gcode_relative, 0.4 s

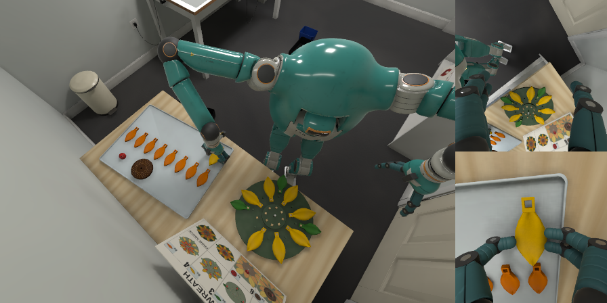R 270 -391 798, 0 0 -100, 34 94 0, 40, tips 0 -30 129, 12 26 130, -12 27 130. L 359 223 1059, 0 1 -100, 93 36 0, 126, tips 0 75 145, 12 -74 147, -12 -74 147. Base. Camera 640 -198 1711, -40 -14 -90, -24 97 -5

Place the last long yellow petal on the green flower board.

T1 G91 G1 X25.6 Y20.2 Z26.3 A0.0 B-0.1 C28.9 S25.0
T1 M100 (index) 0.0 -1.6 -1.2
